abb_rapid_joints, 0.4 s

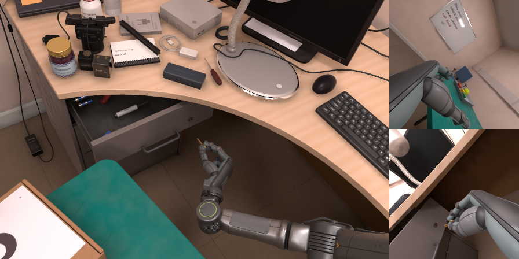R joints 7 22 66 117 77 9, 518 -717 597, 65 -74 -15, -75 -66 -1, 0, tips 18 47 148, 28 63 149, 7 63 149, -12 51 66, -27 50 60. L joints -4 15 114 -16 -17 119, 629 331 816, 84 -55 5, -54 -84 -6, 114, tips 18 13 147, 25 -124 148, 5 -124 149, -15 -125 145, -33 -123 122. Torso joints 601. Camera 490 -29 1622, 6 -59 -80, -97 -21 8
T_ROB_R: MoveAbsJ [7.0,22.3,65.9,117.5,77.4,9.5], vmax, fine, tool0;
T_ROB_R: g_MoveTo 0.0;
T_ROB_R: Set_thumb [18.0,47.2,147.7];
T_ROB_R: Set_index [28.2,62.7,148.8];
T_ROB_R: Set_middle [6.9,62.7,148.7];
T_ROB_R: Set_ring [-12.2,51.4,66.4];
T_ROB_R: Set_little [-26.6,49.7,60.2];
T_ROB_L: MoveAbsJ [-4.5,14.6,114.3,-15.7,-17.2,118.5], vmax, fine, tool0;
T_ROB_L: g_MoveTo 114.2;
T_ROB_L: Set_thumb [17.9,12.6,147.0];
T_ROB_L: Set_index [25.1,-124.1,148.4];
T_ROB_L: Set_middle [4.7,-124.5,149.1];
T_ROB_L: Set_ring [-14.9,-125.3,144.7];
T_ROB_L: Set_little [-33.4,-123.0,122.4];
Set_torso [600.5];

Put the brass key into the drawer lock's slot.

T_ROB_R: MoveAbsJ [9.3,25.6,60.3,120.0,73.1,11.0], vmax, fine, tool0;
T_ROB_R: Set_thumb [20.1,65.7,140.9];
T_ROB_R: Set_index [25.8,54.3,145.2];
T_ROB_R: Set_middle [6.8,55.6,144.5];
T_ROB_R: Set_ring [-12.5,51.0,67.0];
T_ROB_R: Set_little [-25.7,49.6,60.5];
